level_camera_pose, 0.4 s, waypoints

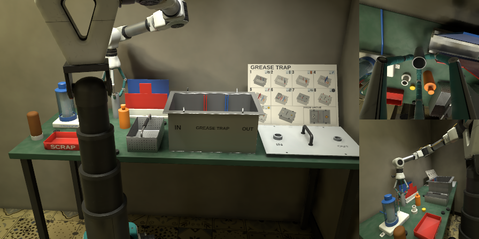R -334 492 1495, 0 100 0, 92 0 -39, 35, tips 0 -24 199, 21 12 199, -21 12 199. Base. Camera 610, -1 39 92, 100 1 0
R417623624500600500592500461035t500500500i500500500m500500500 B500500500

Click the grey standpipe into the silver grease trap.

R417623624500600500592500461019t500518494i475486490m525486490
